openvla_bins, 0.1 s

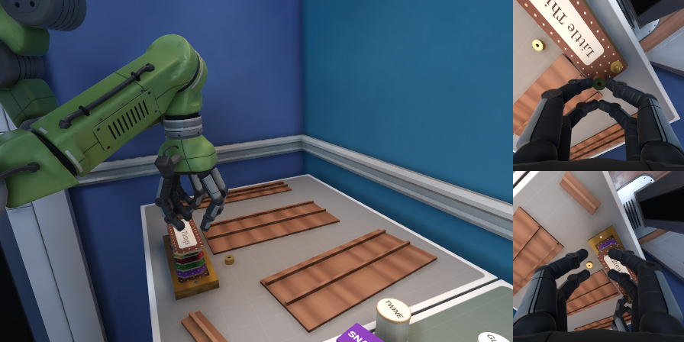R -107 83 551, 6 95 31, -99 1 16, 28, tips 18 -22 147, 18 22 147, -18 22 146, -18 -22 147. L -159 78 730, 5 95 31, -94 -5 33, 13, tips 19 15 146, 18 -14 146, -18 -6 143, -18 6 143. Base. Camera 386, -5 -95 -31

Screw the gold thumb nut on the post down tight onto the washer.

128 128 128 128 128 128 56 128 128 128 128 128 128 128 128 128 128 128 128 131 129 126 130 171 142 0 128 129 129 128 128 128 128 128 128 128 128 128 128 128 128
